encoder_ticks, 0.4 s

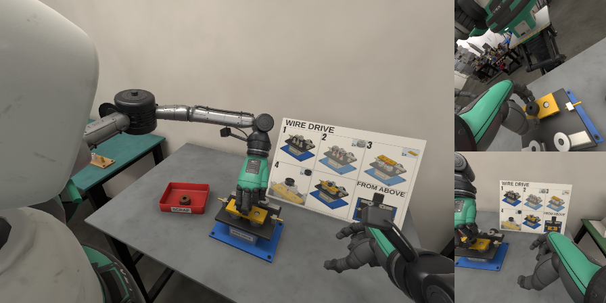R joints 91 80 -92 126 84 -37 51, 449 -154 181, -7 55 -83, 99 14 2, 43, tips 15 7 124, 15 86 126, 6 44 74, -10 41 66, -21 39 60. L joints 99 30 -102 77 131 -92 -108, 448 87 135, 1 -1 -100, 88 47 0, 37, tips 14 -21 124, 24 -72 126, 6 -73 125, -10 -41 59, -22 -41 54. Torso joints 284. Base. Camera 119 -195 569, 58 62 -52, 73 -69 -2
3084,2961,1003,3485,2998,1630,2626,43,15,7,124,15,86,126,6,44,74,-10,41,66,-21,39,60,3170,2385,892,2925,3540,1006,818,37,14,-21,124,24,-72,126,6,-73,125,-10,-41,59,-22,-41,54,284,0,0,2048

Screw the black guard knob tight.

3085,2962,1004,3485,3001,1629,2625,42,15,7,124,15,86,126,6,44,74,-10,41,66,-21,39,60,3240,2595,824,3182,3502,1411,1350,36,15,-21,124,24,-72,126,6,-72,125,-10,-41,65,-21,-39,59,284,0,0,2048
